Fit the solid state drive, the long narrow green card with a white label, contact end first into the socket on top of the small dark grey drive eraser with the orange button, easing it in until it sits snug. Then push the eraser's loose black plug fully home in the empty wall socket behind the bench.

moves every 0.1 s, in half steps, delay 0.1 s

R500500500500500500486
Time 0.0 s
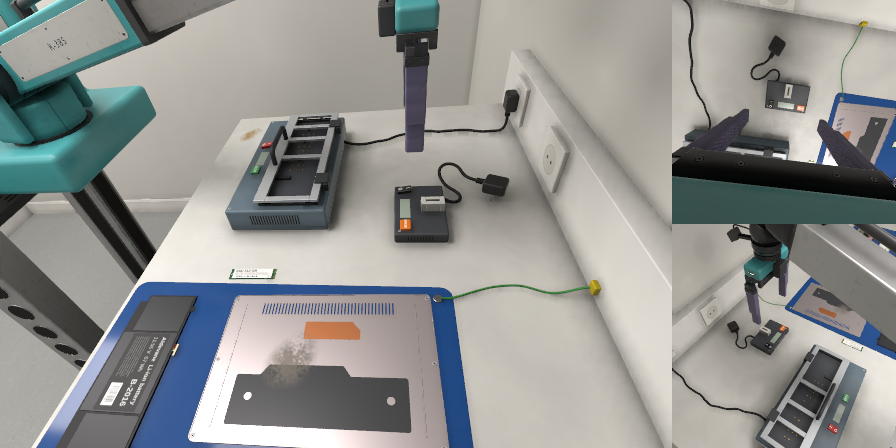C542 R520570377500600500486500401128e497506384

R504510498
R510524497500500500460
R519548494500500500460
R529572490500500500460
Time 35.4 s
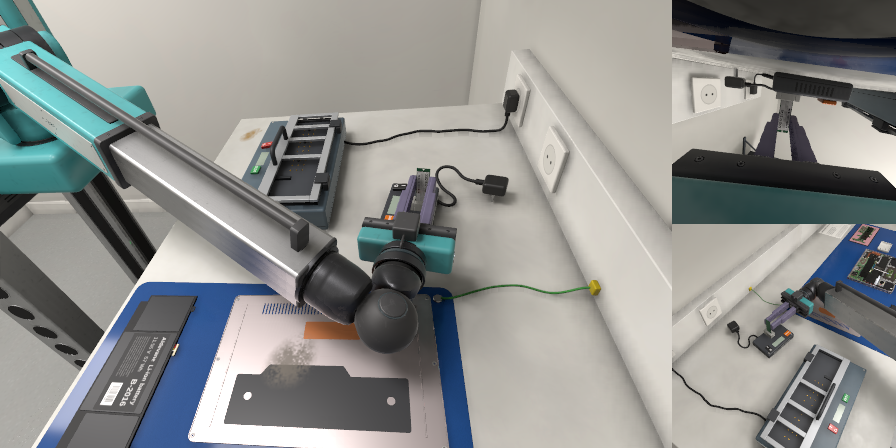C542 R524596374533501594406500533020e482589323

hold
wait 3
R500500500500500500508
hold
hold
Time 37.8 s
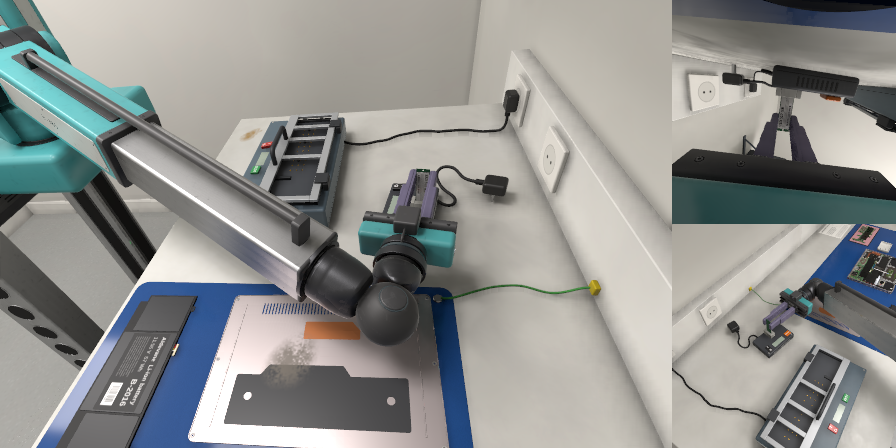C542 R525594376533500594406500533021e482588325

R502516500
R502518500
R502520500
R502522500
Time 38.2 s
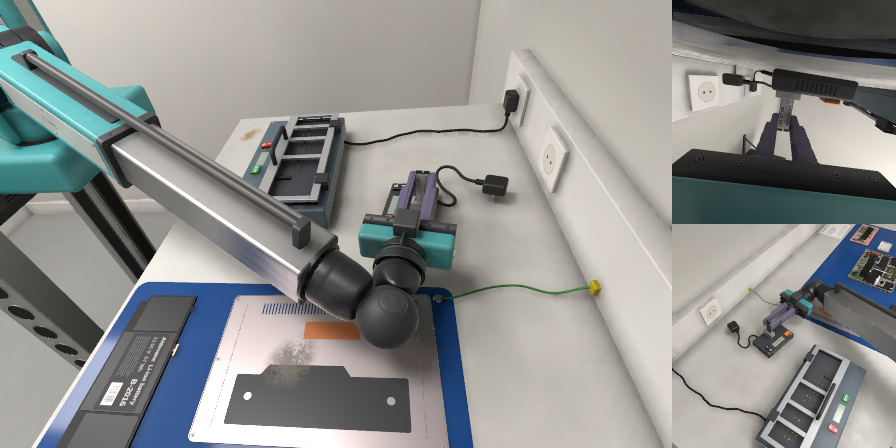C542 R525594376533499594406501533021e482590325

hold
hold
R502516502
R502508502496500504515
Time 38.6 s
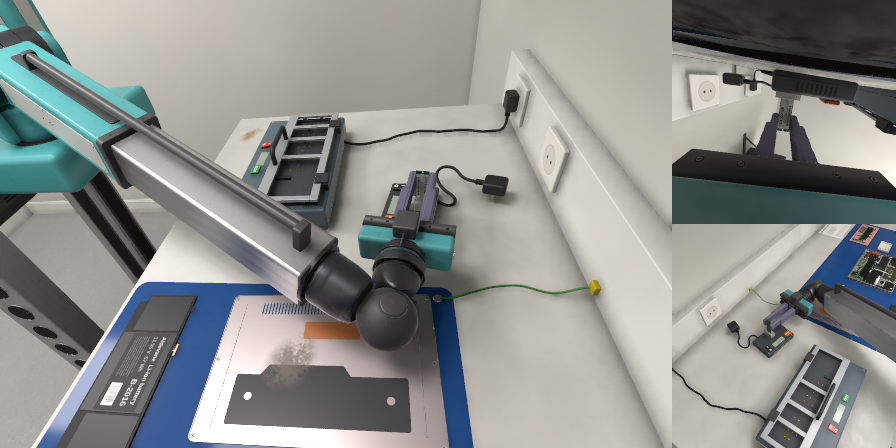C542 R525594376533498594406501533021e482590325

hold
hold
hold
R500498500
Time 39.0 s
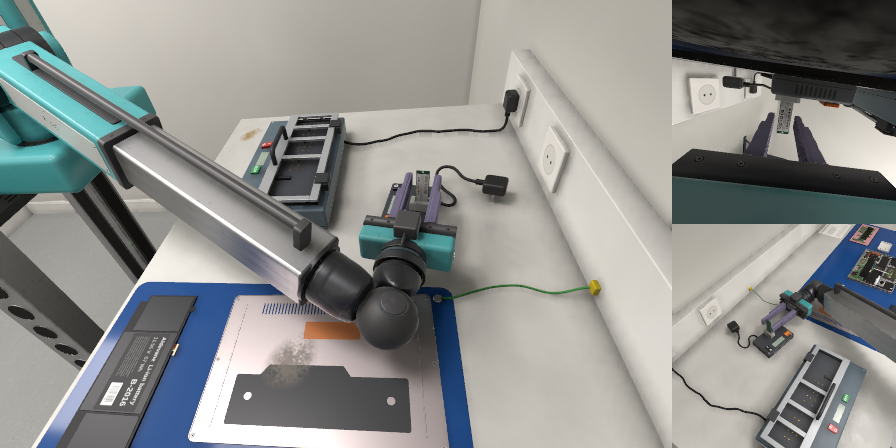C542 R525596376533500594406500533036e482590325

hold
hold
hold
R497496492
R493490483
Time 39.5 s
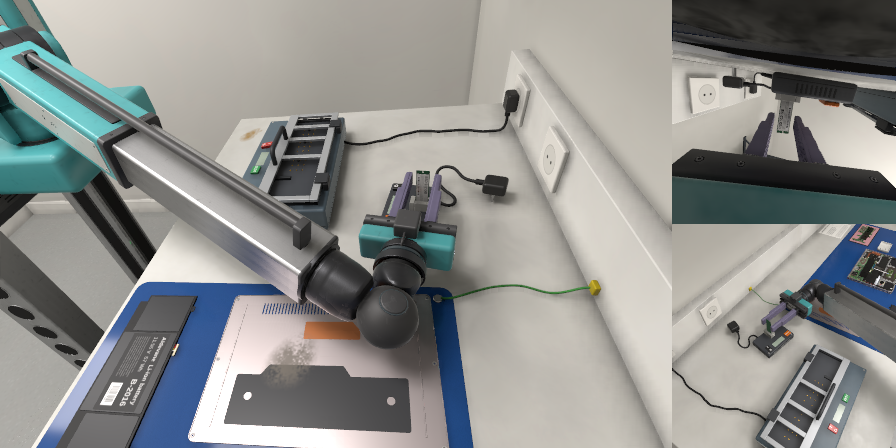C542 R525595376533500594406500533036e482589325

R492480475496498498500
R490472471490496495500
R492464477481492492500
R495460488475490490503
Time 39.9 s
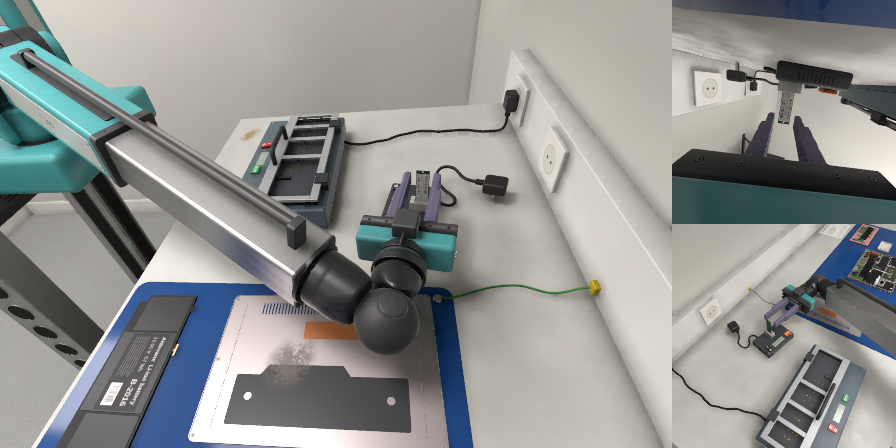C542 R523592372532503595405503532036e482585321

R500458498471488489500
R506462504467486489504
R509468509467486489500
R513474513467486487500
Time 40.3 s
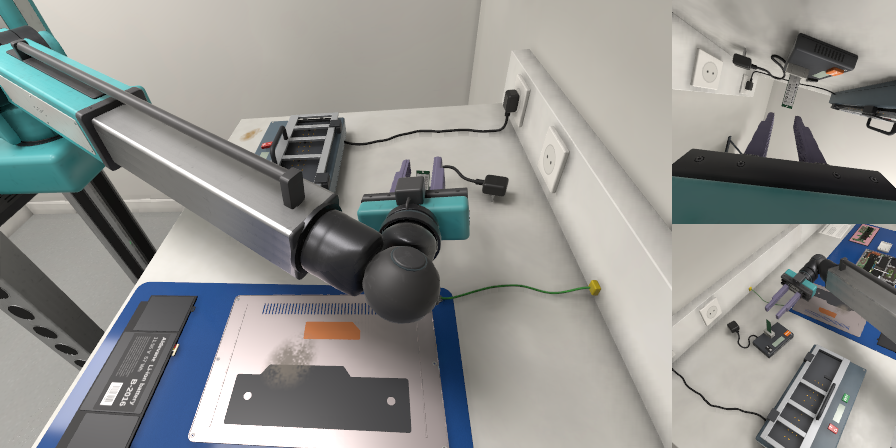C542 R523583371525520595404516522040e486566319

R517482517467486487500
R520488522467486489500
R524496524469486489500
R528502526469486489504
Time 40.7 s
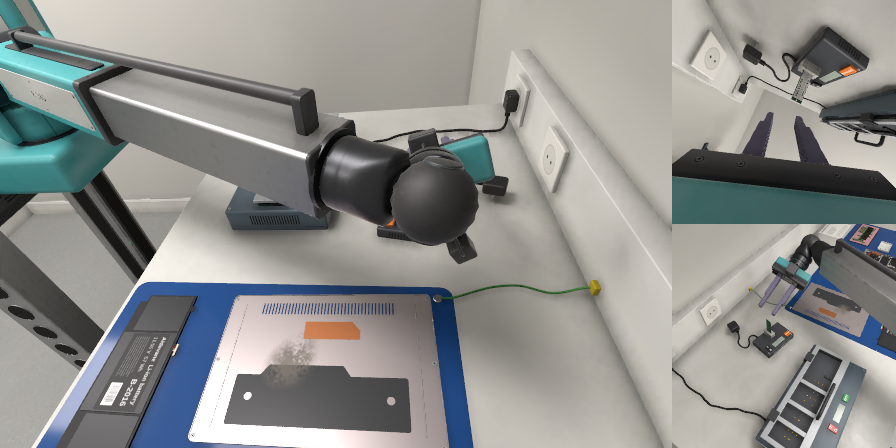C542 R526579374518541589404527507040e493550326

R532506527467486489500
R532512529467486489505
R532516527467486487500
R532520525467486487506
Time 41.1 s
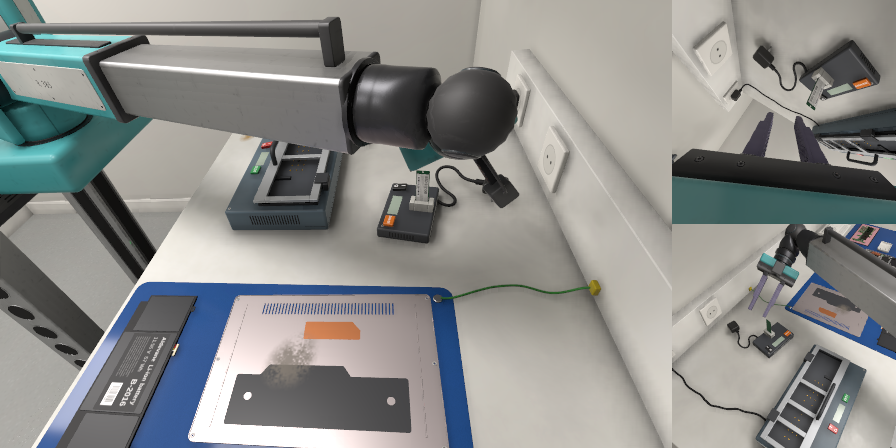C542 R533580380513560579407535489040e502539337

R530522521467486489500
R529522517467486489500
R529524513467486487500
R528526506467486487500
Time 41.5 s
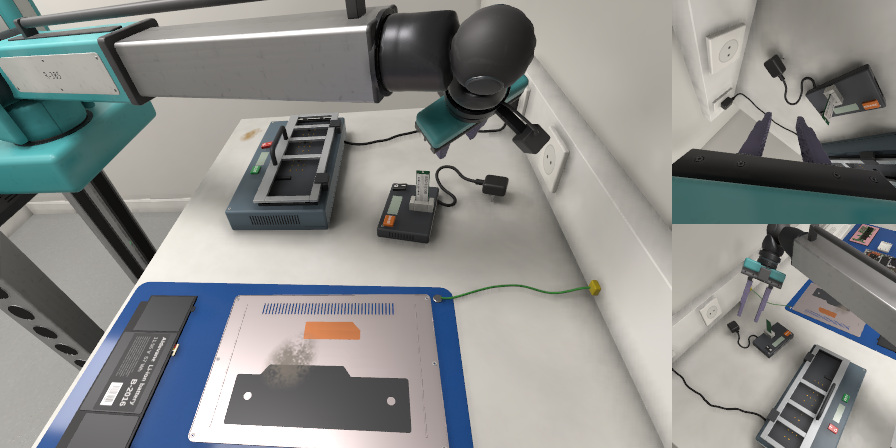C542 R539585384511576564412538471046e509533350

R526526502469486489500
R524524500469484491503
R522522496469484491500
R522520496469482491505
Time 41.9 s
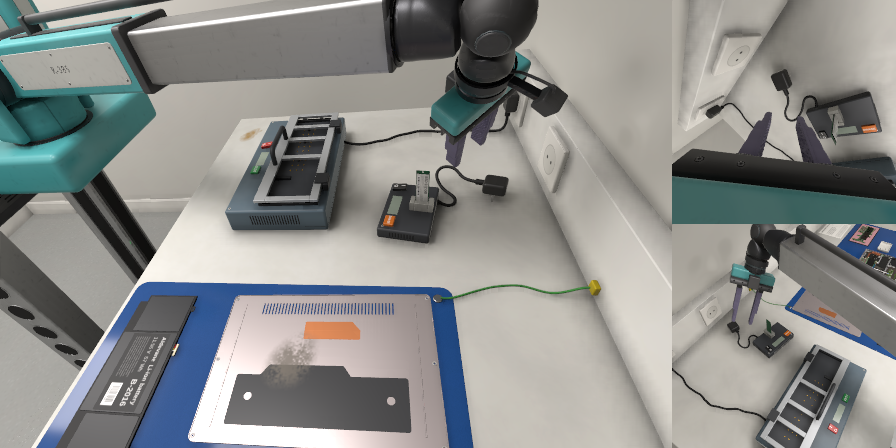C542 R545590385512588546419535453046e513530362

R521520494469480491500
R521518494468480493500
R519516494468478495500
R518514496470478495500
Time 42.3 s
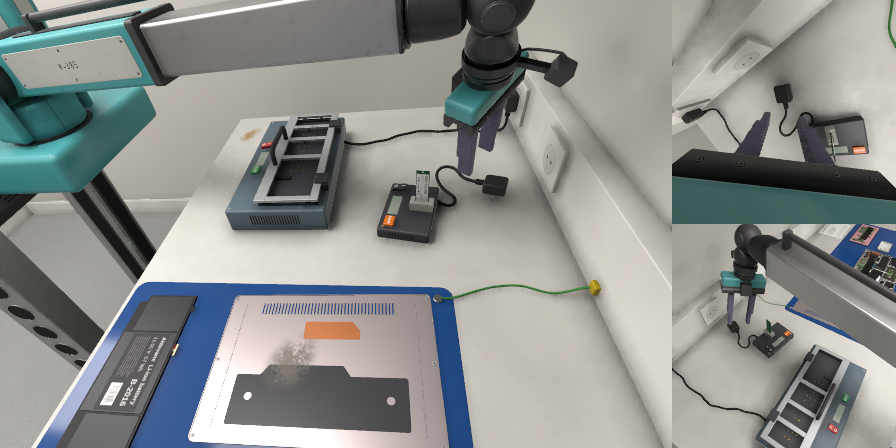C542 R549594384512596527429527435051e517529373

R518512496472476498500
R518510498472476500503
R520508500474476500500
R518506500476478500500
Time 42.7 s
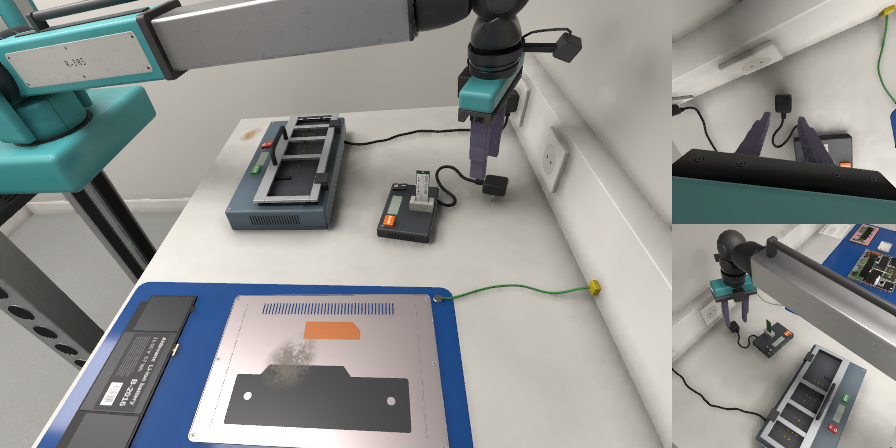C542 R553597383511599508443513419051e522530384

R514502499482482500500
R510502501488488499500
R506506501
R502510500
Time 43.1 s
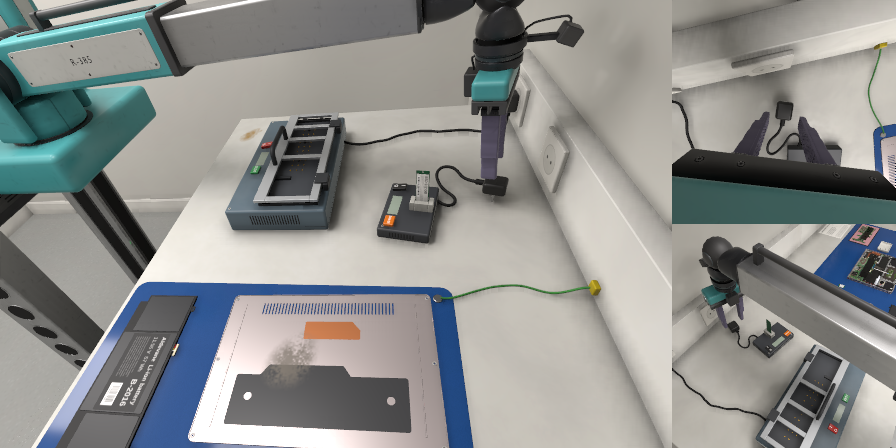C542 R556598383510599496454501411054e525530391

R500512498
R500512500
hold
hold
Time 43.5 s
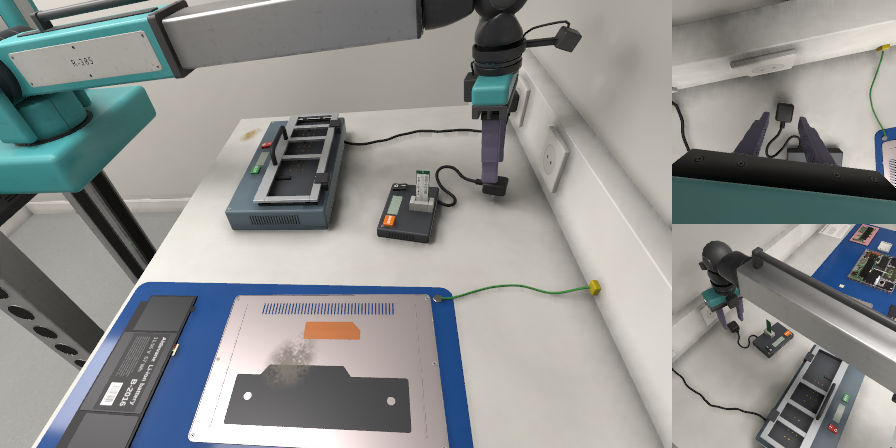C542 R556600383511599495454501411054e525532392

hold
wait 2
R500508498
R502516498500500500495
R504524498
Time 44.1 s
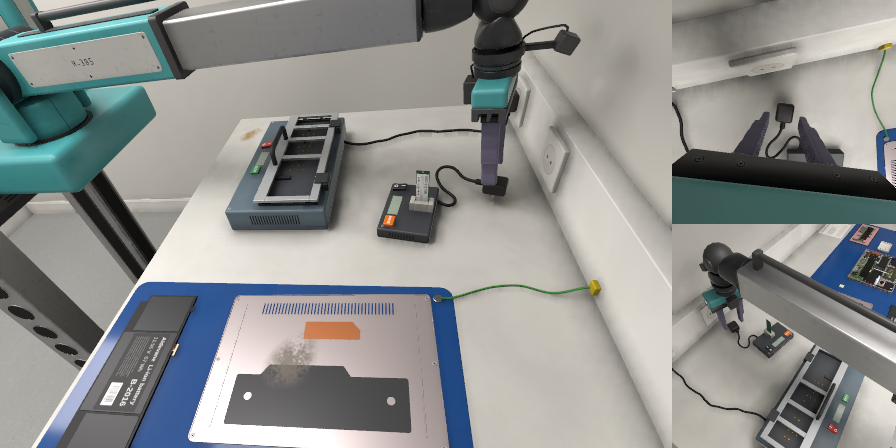C542 R556601383511599496454501411054e525533392

R504528498
R502524498
R502516500
hold
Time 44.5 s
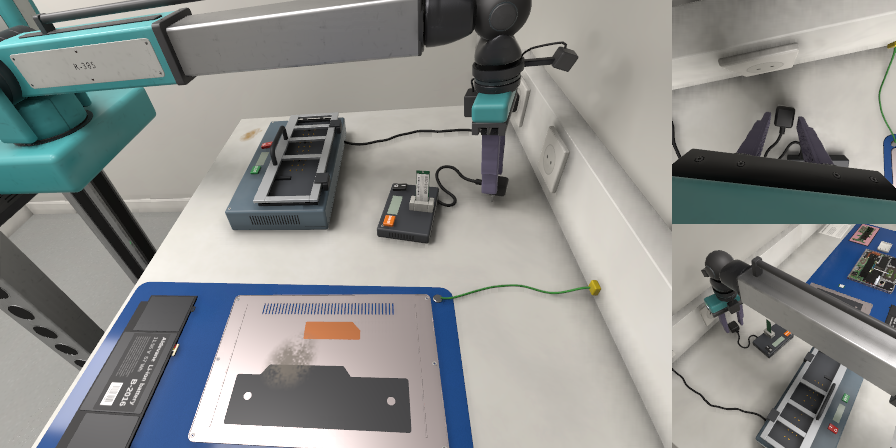C542 R557607383511599496454501411049e525538391

R500502500
R500500500500500500485
hold
R500500500
hold
